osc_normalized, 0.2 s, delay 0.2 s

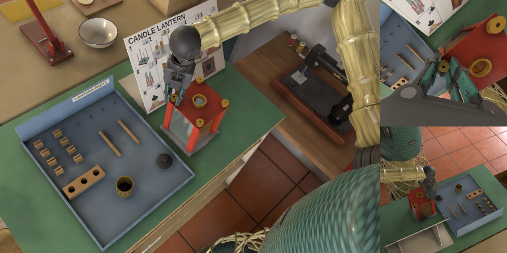R 654 -159 215, 0 0 -100, -92 -40 0, 22. Base. Camera 356 394 1056, 19 -50 -85, -79 -59 17

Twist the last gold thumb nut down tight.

[0.001, 0.000, -0.002, -0.007, -0.008, 0.613, 0.42, 0.000, 0.000, 0.000]
